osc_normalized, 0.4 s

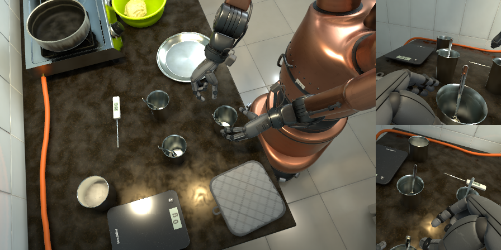R 569 105 183, -11 55 -83, 93 -24 -29, 11, tips 13 22 105, 13 56 105, 5 37 62, -9 34 55. L 503 162 96, 49 -66 -57, -80 -59 0, 81, tips 13 10 103, 18 -89 104, 3 -89 105, -11 -90 102. Camera 712 491 872, -8 -42 -91, -96 28 -4

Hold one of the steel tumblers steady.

[0.000, 0.000, 0.000, 0.000, 0.000, 0.000, 0.72, 0.000, 0.000, 0.000, 0.000, 0.000, 0.000, 0.000, 0.000, 0.000, 0.000, 0.000, 0.000, 0.071, -0.098, -0.153, 0.000, 0.000, 0.000, -1.00, 0.000, 0.000, 0.000, 0.000, 0.000, 0.000, 0.000, 0.000, 0.000, 0.000, 0.000, 0.000]
